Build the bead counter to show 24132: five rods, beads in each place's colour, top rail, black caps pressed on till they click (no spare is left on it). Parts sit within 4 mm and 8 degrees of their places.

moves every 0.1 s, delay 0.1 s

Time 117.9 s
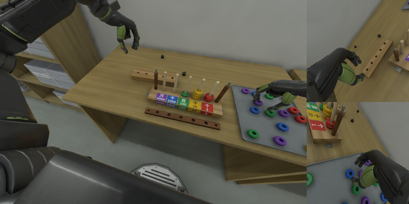C552 R613582321499600502461497592042t515518624i524575625m506575625r490540566l478539559e631550226 L473549369502600502433503425032t515477624i524430625m506429626r490460566l479460559e396528311

R499499499
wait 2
R500506499
R500513498
R499519498
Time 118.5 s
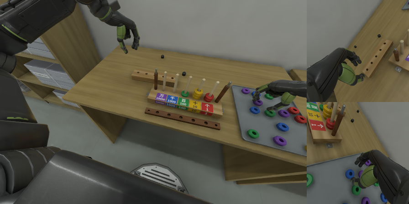C552 R613583321499600502461497592042t515518624i524575625m506575625r490540566l478539559e631551226 L473549369502600502433503425032t515477624i524430625m506429626r490460566l479460559e397528311

R499521498
R499518499
R499512499t500505500i500496500m501495500e500499499
R499506499
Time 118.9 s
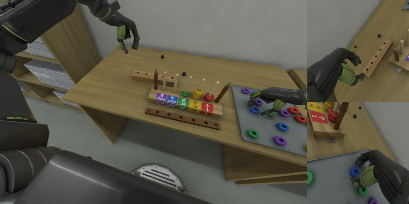C552 R613592321499600502461497592042t515518624i524575625m506575625r490540566l478539559e631552224 L473549369502600502433503425032t515477624i524430625m506429626r490460566l479460559e396528311

Rt500505500i500496500m500495500
Rt500504500i500496500m500495500
Rt500501500i500496500m500498500
Rt500499500i500496501m500500499
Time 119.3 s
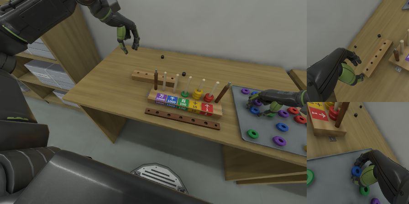C552 R613594321499600502461497592031t515523625i524569625m506569626r490540566l478539559e631552224 L473550369502600502433503425032t515477624i524430625m506429626r490460566l479460559e396529311

Ri500496501
Ri499495500
Rt501503499i499498499
Rt501509499i499497499m500498500r500500499l501500499
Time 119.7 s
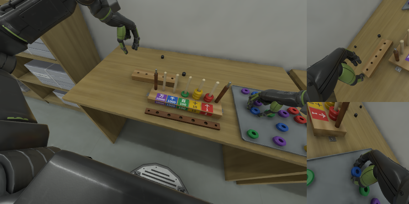C552 R613594321499600502461497592031t515521625i524565626m506569625r490540566l478539559e631552224 L473550369502600502433503425032t515477624i524430625m506429626r490460566l479460559e396529311

Rm500497500r500500497l501500497
Ri500496499
Rt501508498i499494498m500497499r500500497l500500497
Rt501510498m500496499r500500497
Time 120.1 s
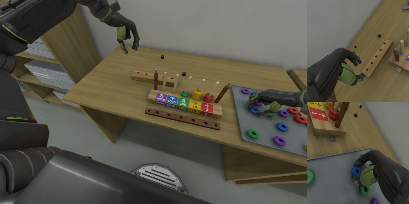C552 R613594321499600502461497592029t515524625i524566626m506569625r490540564l479539557e631552224 L473549369502600502433503425032t515477624i524430625m506429626r490460566l479460559e396529311

R499497499l500501498
R500487500r500500497l501501498
R499474500l501501498
R495461501r500500497l500501498
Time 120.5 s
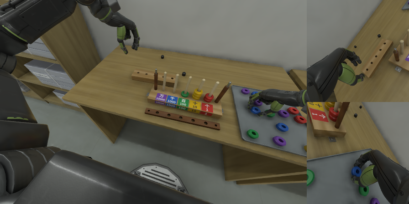C552 R613592321499600502461497592028t515524624i524565625m507568625r491540560l479540554e631552224 L473549369502600502433503425032t515477624i524430625m506429626r490460566l479460559e396529311

R490453502
R482450504r499501498l500500498
R476451506
R470455507
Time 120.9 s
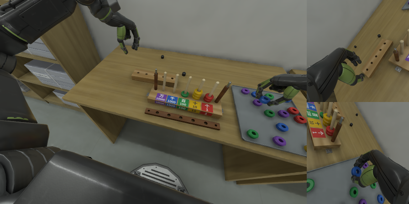C552 R608574322499600503461497592028t515524624i524565625m507568625r490540557l479541552e631549229 L473549369502600502433503425032t515477624i524430625m506429626r490460566l479460559e396529311

R465459508t500510498r500502499l500501499e495485527 Le500500500
R459466510e493485530
R454473511e491485531
R451482511e489487532
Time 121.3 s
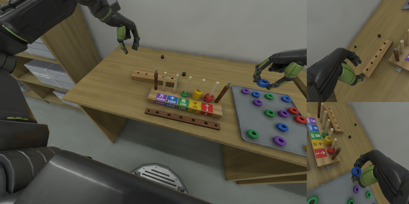C552 R594556325499600502461497592028t514524624i524565625m507568625r490542556l478542551e629543241 L474550368502600502433503425032t515477624i524430625m506429626r490460566l479460559e396529311

R449488512
R448493512
R447497512t502510498i500495499m499496498
R447498512501499500500
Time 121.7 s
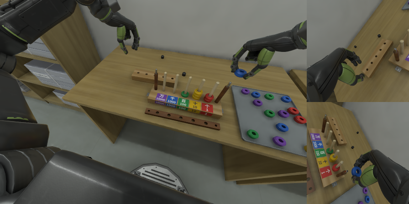C552 R572551331499600502461498592028t514524624i524565625m507568625r490542556l478542551e623538256 L473550368502600502433503425032t515477624i524430625m506429626r490460566l479460559e396529311

R447498512
R447499511e475491532
R448499511e472489531
R450498511e469489530
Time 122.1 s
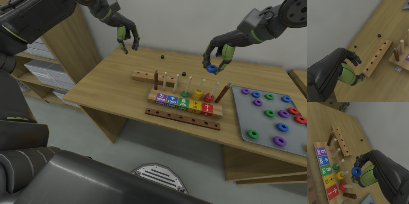C552 R548551337500600502460498592028t515524624i524565625m506568625r490542556l478542551e613534271 L473550368502600502433503425032t515477624i524430625m506429626r490460566l479460559e397528311

R452499511e468492528
R461499509e472494522
R472499505e481497514
R486499502t500510498e490498507
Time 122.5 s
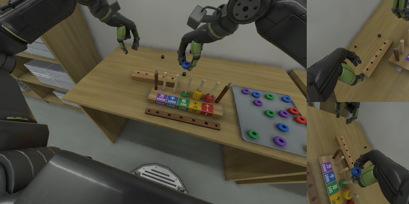C552 R528550342500600502460498592028t515524624i524565625m506568625r490542556l478542551e600530283 L474550368502600502433503425032t515477624i524430625m506429626r490460566l479460559e397528311

hold
hold
Rt501510498
hold
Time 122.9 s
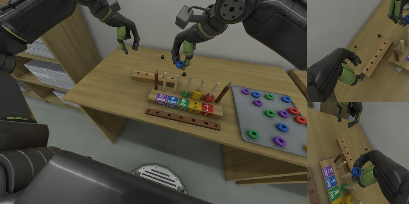C552 R524551343499600502460498592028t514524624i524565625m506568625r490542556l478542551e597530285 L474550368502600502433503425032t515477624i524430625m506429626r490460566l479460559e397528311

hold
R501499498
hold
hold
hold
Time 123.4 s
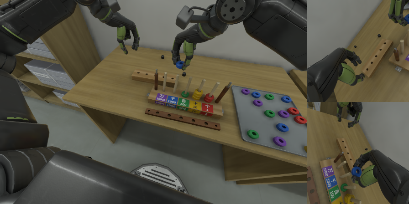C552 R524551343499600502460498592028t514524624i524565625m506568625r490542556l478542551e597530285 L474550368502600502433503425032t515477624i524430625m506429626r490460566l479460559e397529311

R500507499
R500515499
R500518499499500501500
R500518499
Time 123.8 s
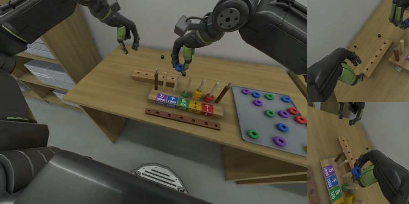C552 R524555343499600502460498592028t514524624i524565625m506568625r490542556l478542551e598532285 L474550368502600502433503425032t515477624i524430625m506429626r490460566l479460559e397529311

R500519499
R500520498
R501526498
R501531498
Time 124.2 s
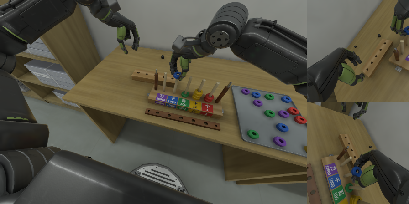C552 R524564343499600501460498592028t514524624i524565625m506568625r490542556l478542551e599537285 L474550368502600502433503425032t515477624i524430625m506429626r490460566l479460559e397529311

R500533499
R500532498e502514499
R500527498
R501519498t501507499i499496499
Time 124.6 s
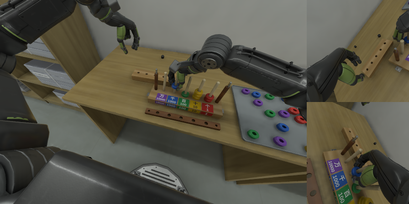C552 R524579343499600501460499592028t514524624i524565625m506568625r490542556l478542551e600544284 L474549368502600502433503425032t515477624i524430625m506429626r490460566l479460559e397528311

R501510499t500502500i500499500m500499500
R501503499t500499500i500501500m500501500
R500500499t500497500i500503500m500504500
Rt500495500i500505500m500505500
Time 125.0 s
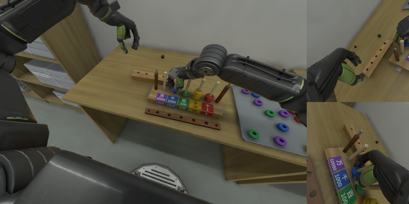C552 R524583343499600501460498592031t514522625i524566626m506569625r490542556l478542551e601547284 L474549368502600502433503425032t515477624i524430625m506429626r490460566l479460559e397528311

Rt501495500i500509500m500506500r500500503l500498504
R501499499t501498500i500507500m500502501r500499504l500499503
Rr500500505l501498506
R501497499r500500504l500499503
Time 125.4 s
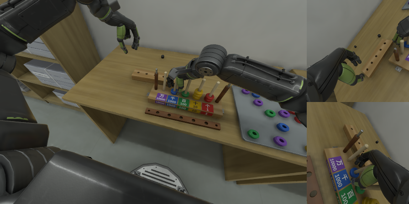C552 R524583343499600501460498592042t515518625i524575626m506575625r490542559l478541554e601547284 L474549368502600502433503425032t515477624i524430625m506429626r490460566l479460559e397528311

R501486499m501500500r500500503l500500503
R501473499i500499500l500500502
R500459499m500501500r500500502
R501450499
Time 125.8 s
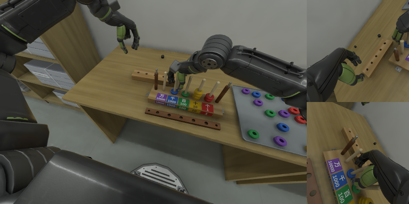C552 R524575343499600501460498592042t515518625i524575626m507574626r490542563l478540558e601544284 L474549368502600502433503425032t515477624i524430625m506429626r490460566l479460559e397528311

R502446500l501500501
R507449500r500499501e495471499
R524462500
R542477500r500499501l500500501
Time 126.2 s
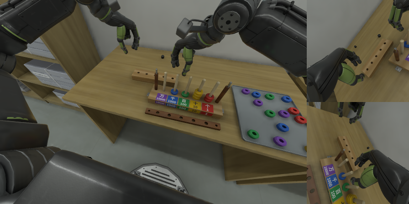C552 R526553343499600502460498592042t515518625i524574626m506575626r490541565l479539559e599533284 L474549368502600502433503426032t515477624i524430625m506429626r490460566l479460559e397529311

R552490500r500499501
R555498500
R555504500
R554507500500500499500
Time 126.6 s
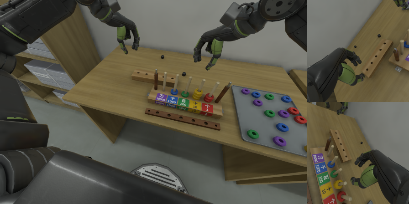C552 R548550343498600502460498592042t515518625i524574626m506575626r490540566l479539560e609534276 L474550368502600502433503426032t515477624i524430625m506429626r490460566l479460559e397528311

R553511501e521509475
R552514501
R552517500
R551520500
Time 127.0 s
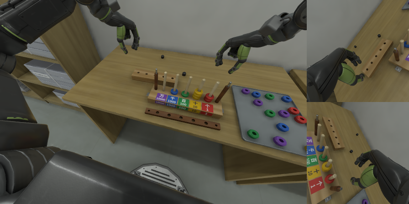C552 R571555344499600502460498592042t515518625i524574626m506575626r490540566l479539560e618538265 L473549368502600502433503425032t515477624i524430625m506429626r490460566l479460559e396528311

R550521500
R549522500
R548523500
R549523499
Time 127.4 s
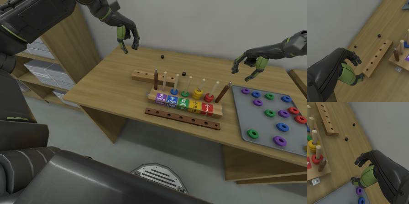C552 R593565344499600502460498592042t515518625i524574626m506575626r490540566l479539560e623545256 L473549368502600502433503425032t515477624i524430625m506429626r490460566l479460559e396528311

R549522499
R548523500e503506492
R547523500
R545520500
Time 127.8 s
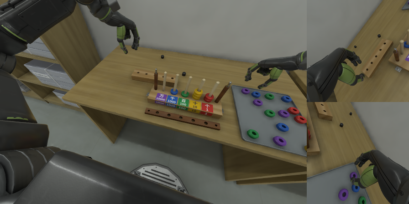C552 R615576345499600502460498592042t515518625i524574626m506575626r490540566l479539560e625549252 L473549368502600502433503425032t515477624i524430625m506429626r490460566l479460559e396528311

R535516500
R524511500
R512505499
hold
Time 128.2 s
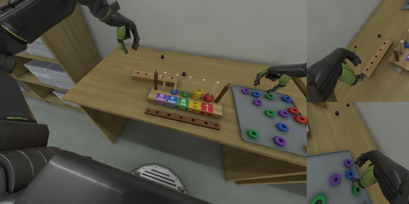C552 R629582345498600502460497592042t515518625i524574626m506575626r490540566l479539560e625551253 L473549368502600502433503425032t515477624i524430625m506429626r490460566l479460559e396528311

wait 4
R499499500
hold
R499498500
hold
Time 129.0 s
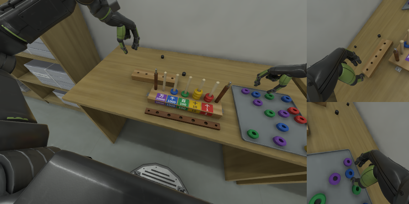C552 R629583345499600502460497592042t515518625i524574626m506575626r490540566l479539560e625552253 L473549368502600502433503425032t515477624i524430625m506429626r490460566l479460559e396528311

hold
hold
R499506499500508500500
R499512498500515500500
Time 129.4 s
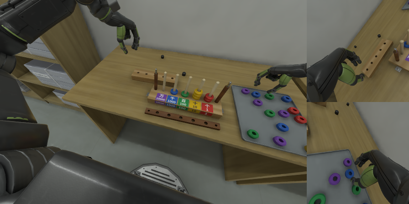C552 R629583345499600503462497592042t515518625i524574626m506575626r490540566l479539560e625552253 L473549368502600502433503425032t515477624i524430625m506429626r490460566l479460559e396528311

R499515497501517500500
R498514498501516500500
R499516499500510500500
R500516499t500506500i500494500m500494500
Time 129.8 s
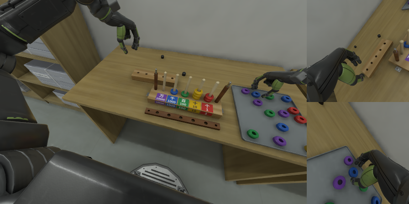C552 R629590345499600503485497599042t515518625i524574626m506575626r490540566l479539560e627554247 L473549368502600502433503425032t515477624i524430625m506429626r490460566l479460559e396528311

R499510499
Rt500505500i499494500m500494500
Rt500505500i499494500m500494500
Rt500500499i500494500m500499500
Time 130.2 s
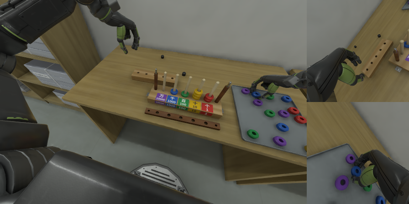C552 R629594345499600503486497599031t515523625i524568626m506569626r490540566l479539560e627556246 L473549368502600502433503425032t515477624i524430625m506429626r490460566l479460559e396528311

Rt500503499i500498499m500498499
Rt501510498i500497499m500496498r500500499l500500499
R500497500t501514498i499497499m500495498r500500497l500500497
R500487500t501512498i499496499l501500497e500493501
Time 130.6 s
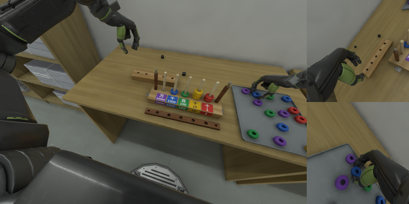C552 R629593345499600503486497599029t515523624i524566626m506568626r490540565l479539559e627556246 L473549368502600502433503425032t515477624i524430625m506429626r490460566l479460559e396528311

R498475499i499495498m500494498r500500497e501487502
R491465499i499494498r500500497l501501498
R482460499500499499500t501511498r500500497l500500498
R468464500500498499500t501512497r500500497l500500498
